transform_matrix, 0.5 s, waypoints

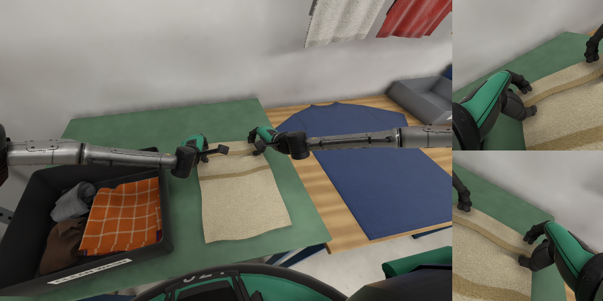R 512 -212 889, 22 24 -94, 97 0 23, 36, tips 15 22 124, 23 72 125, 6 73 125, -10 40 66, -21 39 59. L 513 -26 891, 22 -23 -95, -97 -1 -23, 36, tips 15 -22 124, 24 -72 126, 7 -72 125, -10 -40 66, -21 -39 59. Base. Head -11 49. Camera 90 -16 1411, 63 -13 -77, -20 -98 1
right matrix: -0.057 0.973 0.224 0.512 0.971 0.001 0.241 -0.212 0.234 0.231 -0.944 0.889; gripper: 0.036; thumb: 0.015 0.022 0.124; index: 0.023 0.072 0.125; middle: 0.006 0.073 0.125; ring: -0.010 0.040 0.066; little: -0.021 0.039 0.059
left matrix: -0.049 -0.973 0.225 0.513 -0.972 -0.005 -0.233 -0.026 0.228 -0.230 -0.946 0.891; gripper: 0.036; thumb: 0.015 -0.022 0.124; index: 0.024 -0.072 0.126; middle: 0.007 -0.072 0.125; ring: -0.010 -0.040 0.066; little: -0.021 -0.039 0.059
base: 0.000 0.000 0.000
head: -0.199 0.848

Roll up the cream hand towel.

right matrix: -0.036 0.989 0.141 0.493 0.971 0.002 0.238 -0.212 0.235 0.145 -0.961 0.892; ring: -0.010 0.040 0.065
left matrix: -0.031 -0.988 0.151 0.498 -0.971 -0.006 -0.238 -0.026 0.237 -0.154 -0.959 0.893; middle: 0.006 -0.073 0.125; little: -0.021 -0.039 0.058
